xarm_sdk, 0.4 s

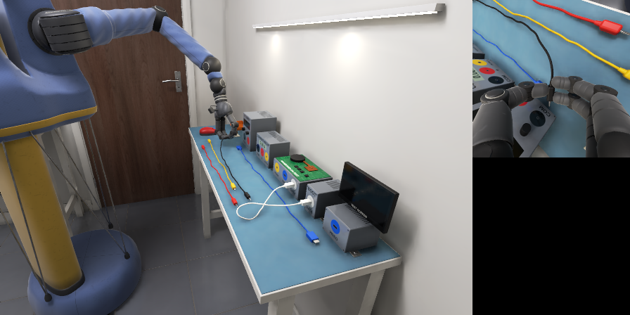R 515 -626 47, -25 -41 -88, 22 86 -47, 4, tips 0 -15 158, 15 10 159, -15 13 160. Base. Camera -471 -1287 491, 77 48 -42, 53 -85 0
arm.set_servo_cartesian([515.3, -625.6, 46.7, -151.9, -7.2, 161.9])
arm.set_gripper_position(23)
arm.move_thumb(0.0, -15.2, 158.2)
arm.move_index(15.2, 9.8, 159.2)
arm.move_middle(-15.2, 13.2, 160.0)
base.move(0.0, 0.0, 0.0)

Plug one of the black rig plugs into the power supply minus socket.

arm.set_servo_cartesian([539.2, -638.8, 41.3, -143.7, -2.8, 142.9])
arm.set_gripper_position(0)
arm.move_thumb(0.0, 6.6, 143.7)
arm.move_index(15.2, -7.0, 149.5)
arm.move_middle(-15.2, -6.8, 148.5)
